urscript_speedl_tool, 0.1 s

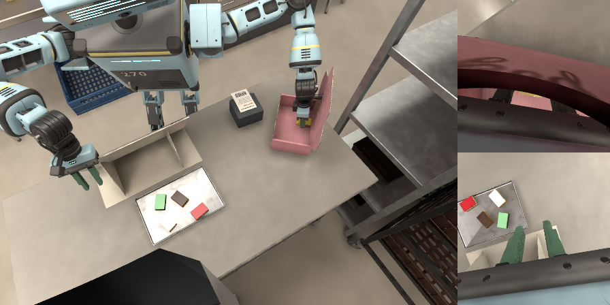R -431 750 303, 15 92 -36, -92 0 -39, 30. L 308 988 689, 18 98 -5, -24 0 -97, 47. Base. Camera 1010, -2 88 47, 100 2 0

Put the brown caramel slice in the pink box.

speedl(in_tool([0.000, 0.000, 0.000, 0.00, 0.00, 0.00]), a=5) # right
rq_move(185) # right
speedl(in_tool([-0.003, 0.002, -0.204, 0.00, 0.00, 0.00]), a=5) # left
rq_move(146) # left
set_base([0.000, 0.000, 0.00])
